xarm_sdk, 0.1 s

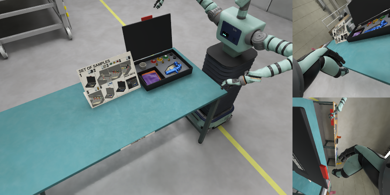R 483 -465 444, 76 15 -64, 3 96 27, 36, tips 13 15 104, 18 63 105, 4 63 105. L 429 331 182, 14 -26 -96, -81 52 -26, 16, tips 13 -25 104, 18 -54 105, 3 -54 105. Base. Camera 1387 892 1180, -34 -57 -75, -86 51 0
right.set_servo_cartesian([482.9, -465.2, 444.1, 157.5, 46.3, 161.3])
right.set_gripper_position(377)
right.move_thumb(12.7, 15.1, 104.4)
right.move_index(17.9, 63.4, 105.4)
right.move_middle(3.5, 63.4, 105.3)
left.set_servo_cartesian([428.6, 331.1, 182.4, -165.0, -7.9, -125.0])
left.set_gripper_position(165)
left.move_thumb(12.7, -25.3, 104.4)
left.move_index(17.7, -53.6, 105.0)
left.move_middle(3.3, -53.6, 105.3)
base.move(0.0, 0.0, 0.0)

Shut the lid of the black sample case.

right.set_servo_cartesian([483.7, -472.4, 442.5, 154.9, 49.2, 158.8])
right.set_gripper_position(376)
right.move_thumb(12.8, 14.9, 104.4)
right.move_index(17.8, 62.5, 105.4)
right.move_middle(3.6, 62.6, 105.2)
left.set_servo_cartesian([428.4, 330.8, 182.5, -165.1, -7.9, -125.0])
left.set_gripper_position(164)
left.move_thumb(12.7, -25.4, 104.5)
left.move_middle(3.2, -53.6, 105.3)
